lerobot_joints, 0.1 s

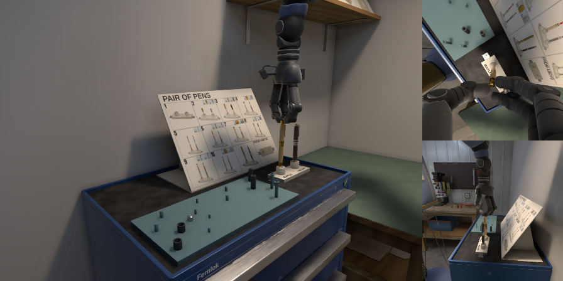R joints 127 53 -130 123 -71 13 -162, 632 -347 176, 0 0 -100, 73 -69 0, 2, tips 0 -15 158, 15 12 160, -15 8 158. Torso joints 820. Base. Camera 304 400 312, 62 -75 -23, -77 -63 -2
{"j1.pos": 127.0, "j2.pos": 52.8, "j3.pos": -130.1, "j4.pos": 122.8, "j5.pos": -70.9, "j6.pos": 12.8, "j7.pos": -162.0, "grip.pos": 2, "thumb_x.pos": 0.0, "thumb_y.pos": -14.7, "thumb_z.pos": 158.5, "index_x.pos": 15.2, "index_y.pos": 12.3, "index_z.pos": 160.2, "middle_x.pos": -15.2, "middle_y.pos": 7.9, "middle_z.pos": 158.3, "t1.pos": 819.9, "forward.pos": 0.0, "left.pos": 0.0, "turn_left.pos": 0.0}

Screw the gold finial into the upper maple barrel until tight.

{"j1.pos": 127.3, "j2.pos": 53.3, "j3.pos": -130.3, "j4.pos": 122.9, "j5.pos": -71.3, "j6.pos": 12.9, "j7.pos": -162.4, "grip.pos": 0, "thumb_x.pos": 0.0, "thumb_y.pos": -12.0, "thumb_z.pos": 156.7, "index_x.pos": 15.2, "index_y.pos": 9.0, "index_z.pos": 159.0, "middle_x.pos": -15.2, "middle_y.pos": 8.6, "middle_z.pos": 159.0, "t1.pos": 819.9, "forward.pos": 0.0, "left.pos": 0.0, "turn_left.pos": 0.0}
